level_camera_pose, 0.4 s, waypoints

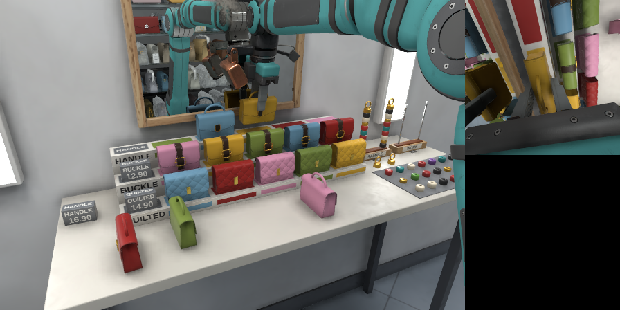R 68 222 868, -6 99 14, 37 15 -92, 30. Base. Camera 436, -1 40 92, 100 1 0
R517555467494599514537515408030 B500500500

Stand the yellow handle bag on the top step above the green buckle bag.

R516562468494599514538515409021
